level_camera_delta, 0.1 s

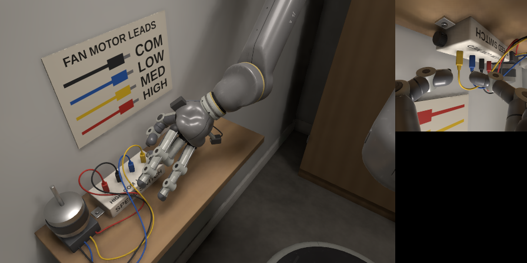R -129 471 486, -81 57 -11, 13 0 -99, 23, tips 0 -24 158, 30 124 157, 0 22 160, -30 125 157. Camera 1399, -2 65 76, 100 3 0

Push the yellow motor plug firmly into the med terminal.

R521469498500500500501t500500500i500500500r500501499
